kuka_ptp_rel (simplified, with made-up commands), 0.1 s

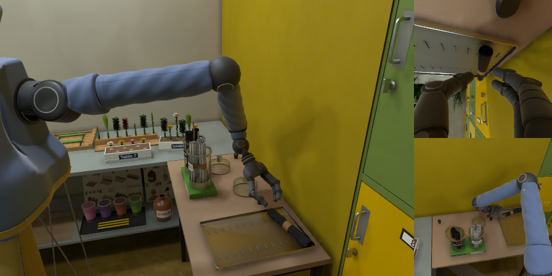R joints -23 102 -22 93 -84 -18 157, 241 -990 851, -56 -49 -67, 59 -80 10, 38, tips 0 -31 176, 15 29 178, -15 30 178. Torso joints 713. Base. Camera -865 -853 1603, 91 10 -39, 11 -99 -2

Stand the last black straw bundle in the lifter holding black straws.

PTP_REL {A1 -2.77, A2 -0.29, A3 2.31, A4 -0.55, A5 0.16, A6 -0.27, A7 1.66}
GRIP(38.3)
SET_torso({t1 1.2})
